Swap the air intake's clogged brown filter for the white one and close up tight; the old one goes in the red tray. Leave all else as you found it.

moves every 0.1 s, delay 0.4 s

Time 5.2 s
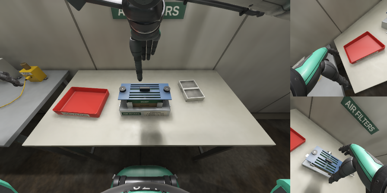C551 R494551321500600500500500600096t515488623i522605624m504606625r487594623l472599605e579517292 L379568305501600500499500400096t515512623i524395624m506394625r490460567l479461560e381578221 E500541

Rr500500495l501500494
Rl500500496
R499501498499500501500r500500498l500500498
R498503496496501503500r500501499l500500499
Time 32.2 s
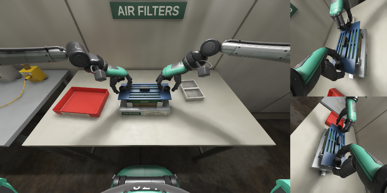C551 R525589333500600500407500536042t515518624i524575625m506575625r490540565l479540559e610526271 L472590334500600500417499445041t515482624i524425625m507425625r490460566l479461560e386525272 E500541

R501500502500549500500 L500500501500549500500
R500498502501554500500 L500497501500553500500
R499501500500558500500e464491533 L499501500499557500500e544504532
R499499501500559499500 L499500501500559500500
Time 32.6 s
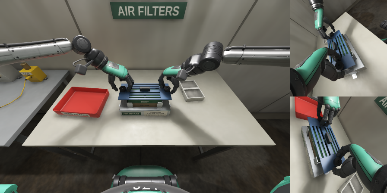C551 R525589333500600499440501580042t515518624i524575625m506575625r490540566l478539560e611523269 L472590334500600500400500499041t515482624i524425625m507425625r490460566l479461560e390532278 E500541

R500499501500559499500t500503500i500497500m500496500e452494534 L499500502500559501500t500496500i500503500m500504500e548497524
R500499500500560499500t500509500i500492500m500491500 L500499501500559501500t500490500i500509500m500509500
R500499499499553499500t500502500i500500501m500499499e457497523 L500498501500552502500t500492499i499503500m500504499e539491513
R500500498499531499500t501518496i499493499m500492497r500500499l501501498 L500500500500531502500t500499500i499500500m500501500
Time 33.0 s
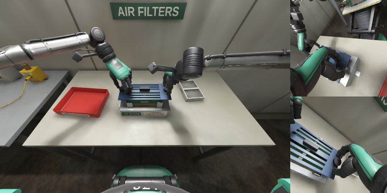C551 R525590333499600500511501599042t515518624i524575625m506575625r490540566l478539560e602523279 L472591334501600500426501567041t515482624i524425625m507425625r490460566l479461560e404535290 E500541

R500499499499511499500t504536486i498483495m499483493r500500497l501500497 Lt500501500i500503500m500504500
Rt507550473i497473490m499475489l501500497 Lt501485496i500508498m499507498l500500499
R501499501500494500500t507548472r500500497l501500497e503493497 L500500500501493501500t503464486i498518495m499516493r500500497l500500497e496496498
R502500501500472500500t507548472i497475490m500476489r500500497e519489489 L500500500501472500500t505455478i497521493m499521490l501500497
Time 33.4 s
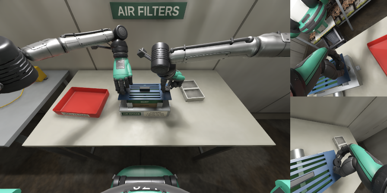C551 R525589333499600500580501560031t515523624i524570625m506569625r490540566l478539560e584522291 L472591334502600499498501600028t515475624i524431625m507432625r490460566l479461560e422534297 E500541

R502500501500452500500t506547473i497476491m500477489r500500497l500500498 L500499499501452500500t504461482i498517494m499518492r500500497
R502500501500442500500t504543477i497479492m502480491r500500497l500500498 L501500499501443500500t503467486i498515495m499517493r500500497l501499498
R502500500500440500500t500537483i497483494m505486494l500500498 L502500499500441500500t503469488i498513496m499516494l501500498
R501500501500440500500t498530488i497487496m504489496r500501497l500501498 L502500499500441499500t502471489m500514495r500500497l500500498e452497472
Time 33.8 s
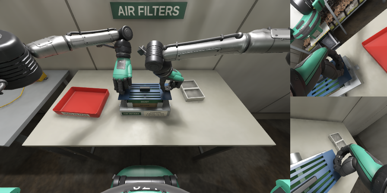C551 R525589333500600500584500555022t516529623i523566624m505565623r490540563l479539556e582521292 L472591334500600500504500600024t516473624i524434624m506433624r490460565l478461558e423532298 E500541

R501500501500442500500t497524491i497490497m503491496l500501498 L502500500500443499500t501472490i498511497r500500497l500500498
R501500500500447500500t496520494i498493498m502493497 L502501500501448499500t500479493i499508498m500510497l500500498
R501501501501451501500t497516496i498494499m502493498r499501499l500501499e519508480 L501501500501452499500t499483495i499506499m500508498r500499497l500499498e470492472
R500501501501454501500t498515496 L501501501500455500500m500508497l500499498
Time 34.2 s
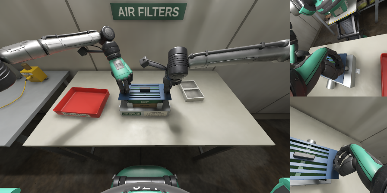C550 R525590333500600500524500597020t519529623i525565624m502563623r491540559l479539554e598521282 L472591335499600500435499576022t516472624i524435624m506434624r490460561l479460555e407534292 E500541

R501501501500456501500t500517494r499501499l500501499 L501501501500456500500i499506498
R500501501500457501500t500518494i499493498m500491497r500502499 L501502502500457500500t501484496i499505499r499499499l500499499
R500501501500458501500t501521493i498491497m500489496e498523508 L500502502501459500500t501482495i499505498e492480486
R500501501500460500500t502528489i498487496m500486494e494531513 L499502502501460500500t502477493i499507498m500511496r500498499
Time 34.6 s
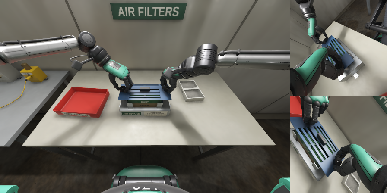C550 R525589333501600499451501587023t515528624i524566625m505566624r490541557l479540552e610525271 L472591334500600500401500510023t516473624i524435625m506433625r490460558l479460553e391531280 E500541

R500501501500461500500t503532487i498486495m500484493 L499502502500461500500t502475491i498509497e499491496
R500501501500460500500t503532487 L499501502500460500500t503473490i498510497m499513495
R499501500499458500500 L498501502501457501500
R499501500499455500500t502530488i497487496m500485494 L498501502501455501500t503473490m499515494
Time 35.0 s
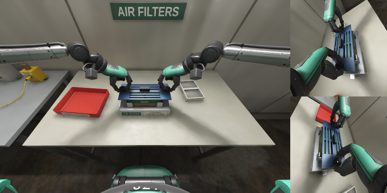C550 R525589333500600500410500543023t514528624i524566625m506566625r490543556l478541551e611530271 L472590334500600500412500452024t515473624i524436625m506433625r490458556l478459551e386525272 E500541

R499501500499450500500t502528490i497489497m500487495 L498501503500449500500i498511496
R499501500500444500500t502525491i498490497m500488495e458502531 L497500503500443500500t502475491m500514495e535489531
R498501499500441500500t502523492i498491497m500489496e453494530 L497500502500440501500
R498501499500441499500t501522493i498492498 L497500501501440501500t501476492i498510497m500513495
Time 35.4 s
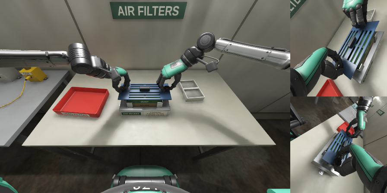C551 R525589333500600500401500487022t515528624i524565624m506566624r490543556l478541551e605537278 L472590334501600500452500412022t515472624i524435625m506433625r490457556l478459551e387521272 E500541

R498501499500441499500t501521493m500490496e454493520 L497499500501441501500e548499529
R498501498500444499500e460484514 L497499500500445501500t499477492m500511496
R498500498500464499500t501522493 L498499499499464501500
Rt501525491i498490497m501489496e489491503 L498499499499485501500i499509498
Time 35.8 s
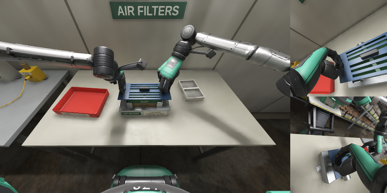C551 R525589333499600501438500422023t515528624i524565625m506566624r490543556l478541551e589538290 L472590334501600500526499404022t517472624i524435624m506434625r490457556l478459551e399517283 E500541

R499500498500497499500t501528490i498489497m501488496 Lt499477493
Lt499478493i499508498
Rt501529489i498488496m500487495 Lt499479493m500510496
Rt500523492i499491497m500491496 Lt499485495i499505498m500507497
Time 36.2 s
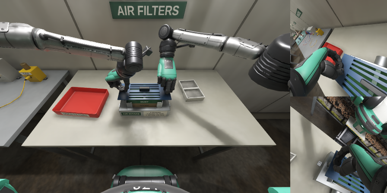C551 R524589333499600500504500400023t516527624i523566625m505565624r490543556l478541551e574534296 L472590334501600500583500444023t516473624i523435624m506434625r490457556l478459551e415517292 E500541

Rt500508498i500497499m500497499 L498500498500499500500t500495499i500502499m500503499
Rt500499500i500501500m500501500 Lt500501500i500499500m500499500
Rt500499500i499502500m500501500 Lt500501500i500499500m500499500
Rt500499500i499502500m500502500 Lt500501500i500498500m500498500
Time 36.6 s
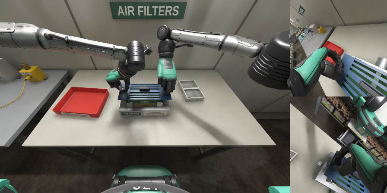C551 R525589333499600500507500400023t516527624i523566625m506565624r490543556l478541551e573533297 L472590334500600500585500447023t516473624i524435625m506434625r490457556l478459551e416518292 E500541

Rt500499500i500502500m500503500 Lt499501500i500498500m500497500
R500500500500504500500t499495499i500506500m500506500r500499501l500499501 L499500500499504500500t499505500i500494500m500494500r500501501l500501501
R500500500500523500500t499493500i500506501m500507501r500499502l501497503 L499500500499523500500t498508499i500493500m500494500r500501502l501502503
R500500500500545500500t499495500r500498506l501498505e529502490 L500500500499545500500t499506500r500502506l501502505e468495481
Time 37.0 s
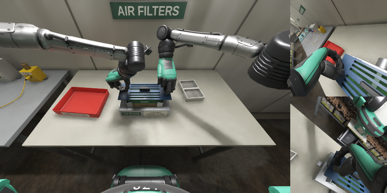C551 R525589333499600500507500400027t517524624i524567625m506566624r490543556l478541551e573533297 L472590334500600501585500447027t517475624i524434625m506432625r490457556l478459551e416518293 E500541

R501500500500557500500t499498501i500502501m500503501r500499504 L500499499500556500500t499502500r500501504l500501503
R501499500500559500500l500500502e547498477 L501499499500559500500l500500502
R501499500500560500500r500500502l500501503 L501500499500559500500r500502503l500500502
R501499501500559501500t500501500i500501499 L500500500500558500500t500499500e461510467
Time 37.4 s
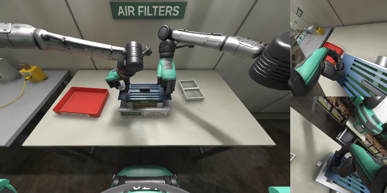C551 R524589333500600500495500400037t516520624i523573625m506572624r490542557l478540552e575533296 L472590334500600500578500437038t516480624i524428625m506427625r490458557l478460552e414518291 E500541

R501499500500553501500r500500502l500500503 L500500500500554500500r500501503
R501499500500548501500r500500502e532491471 L500499500500548499500l500500502
R500499500501544501500r500500502 L500499500499544499500
R500499500501542501500r500500502 L500499500499542499500r500499501
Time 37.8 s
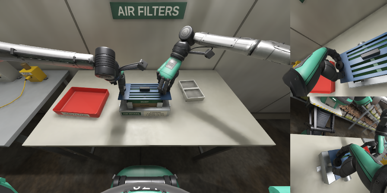C551 R525590333501600500423501436042t515518625i523575626m506575625r490541561l478539556e593533288 L472590334500600499507499400042t515482624i524425625m506425625r491460562l478461556e395519280 E500541

R500499500500540501500e514483481 L500499500500540499500r500499501l501500501
R500499500500539500500r500499501 L500499500500540499500e499523505
R500499500500539500500 L500499500500540499500r500500501e502532510
R499499500500539500500e502489494 L499500500499540499500
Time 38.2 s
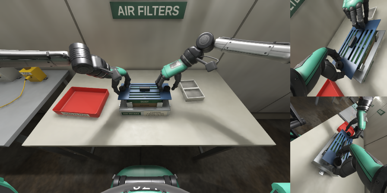C551 R525589333500600500400500502042t515518625i523576625m506575625r490541564l478539559e606530276 L472590334499600500440499420041t515482624i524425625m506425625r491461564l478461558e386522271 E500541

R500501499500540500500e502506500 L499501500500541500500e514520519
R501500500500544500500e500519506 L501499501500544500500e510512512
R501500501500547500500 L501500500500547500500
R500499502500552500500e483512523 L500498502500551501500
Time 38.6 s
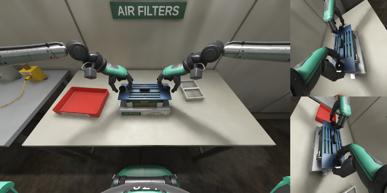C551 R525589333500600500417500556042t515518625i523576625m506575625r490540566l478539559e610522270 L472590334500600500406500465041t515482624i524425625m506425625r491460566l479461559e385531273 E500541

R500499502500556500500 L499499502500556501500
R500499501500559500500e461497536 L499499501500559501500e547498530
R500499501500560499500t500502500i500499500m500498500e453489536 L500500500499559501500t500499500m500501500
R500500500500560498500t500508500i500494500m500495500e450492533 L500499501500559501500t500493500i500506500m500507500e547493522
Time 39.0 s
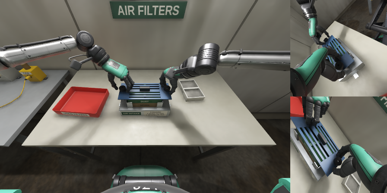C551 R525589333500600499464501593042t515518625i523576625m506575625r490540566l478539559e609526271 L472590334501600500403500526041t515482624i524425625m506425625r491460566l479461559e393537282 E500541

R500500499499558498500t500507500i500489500m500495500e451491527 L500500501500557501500t500495500i500504500m500505500e543487516
R499499499499540499500m500495500e464490516 L500498501500540502500t500492499i499503500m500503499r499500499l500500499
R500498499500518499500t500499500i500496500m500495500 L499498500500518502500t500499500i500501500m500502500r499500500l500500501
Rt500503499i500501500m500499499 L499500500t500497501i500503501m500504501l500500501
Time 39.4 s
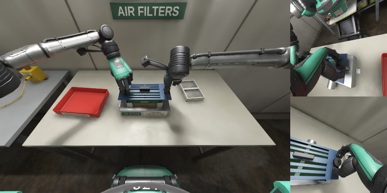C551 R525589333498600500543501590041t515519625i523575625m506575625r490540566l478539559e596526285 L472590334501600500453501588041t515482624i524425625m506425625r491460566l479461559e411537294 E500541

R500499499499499499500t501513497i500497499m500496498r500501498l501500499 L499500500501498501500t500502501
R500499500499481500500t501514497i499495499r500500497l501500497 L500500500501481501500t500502500i500504500m500503500e489497496
R500499500500459500500r500500497 L500499500501459500500t500492498i499503499m500503498l500500499
R501498500500445500500t501514497i499494499m500496499r500500497l501500497 L500499500501445500500t501482496i499506498m500507497r500500497l500500497
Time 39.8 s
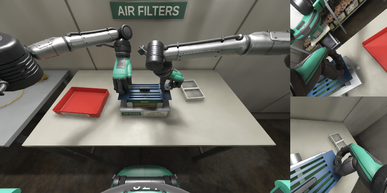C551 R525589333499600501585500553028t515524625i524566625m506568625r490540566l478539559e582523292 L472590334501600499508501600030t515475624i524430625m506431625r490460565l479461559e423534298 E500541

R501498500500441500500t501516495i499493498m500494498r500500497 L500498500501441500500t502475492i498510497m500512495l501500497
R501498500500440500500t501519494i499491497m500493497r500500497l500501498 L500499499500440499500t503476492i499510497m499513495r500500497e451501473
R501498500500440501500t500521493i499490497m500492497r500500497l500500498 L501499499500440499500t503476492i499512497m499514495r500500497l501499497
R500498500501444501500t500523493i499489497m499492497l500500498 L501499499501444499500
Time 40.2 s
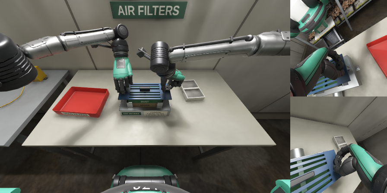C551 R525589333500600500568500573025t516526624i523566625m506566624r490540563l479539557e587522289 L472590334500600500481500598027t515475624i524434625m506432626r490460566l479461560e419534296 E500541

R500498500501449501500r500501497l500501498e522507476 L501499499501448499500r500500497l500500498e465491469
R500498500501452501500m500491497 L501500499501452499500t503477493i498510497m500512496r500499497l500500498
R500498500500455501500l500501499 L501500500500455499500t503479493i498508497m500511496l500500498
R500498501500457501500i498489496r499501499l500501499 L501500500500457500500t503482495i498507498m500509497r500499498l500499498
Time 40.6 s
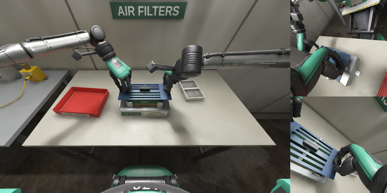C551 R525589333501600498491502600024t516527624i524566625m506566624r491540560l479540554e606526276 L472590334499600500414500551023t515472624i524434625m506433625r490460562l479460556e400535287 E500541

R500499501500458501500e497507506 L501500500500458500500t503484495i498506498r500499498l500499498
R500499500501458501500 L500500500501458500500m500508497e495482490
R500498500500459501500t501521493r500502499 L500501500501458499500r500499499l500499499
R500498500500457500500e492507511 L500500501500457500500t502480494i499509498m500510496r500499499e502496501
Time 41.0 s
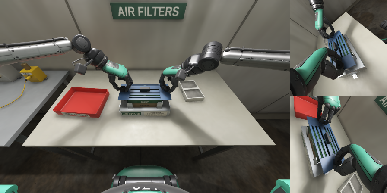C551 R525589333501600499429501571023t515528624i524566625m506566624r491541557l479541552e612529270 L472590334500600500401500484023t514473624i524435625m506434625r490460559l479460553e387531276 E500541

R500500500500455500500t502522492i498489497 L500500501500454500500t502476492i499511497m500512495
R499500500500452500500 L499500501501451500500r500499499
R499500500500447500500e463506531 L499499501501447500500t502476492
R499500500500443500500 L499499501501443500500
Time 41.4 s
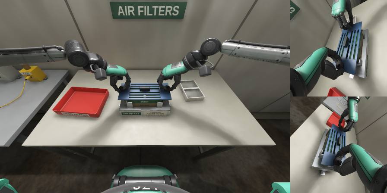C551 R525589333500600500402500519023t515528624i524566625m506566624r490542556l478542551e609532273 L472589334500600500427500431024t515473624i523434625m506433625r490459557l478459551e385525270 E500541

R499500500500441499500e451501530 L499499501501441500500
R499501499500441499500 L499500501500440501500
R499500499501441499500e456496519 L499499501499440501500e550499533
R499498499500446499500e461486513 L499497500500446501500t502477493i498510497m500511496e545494524
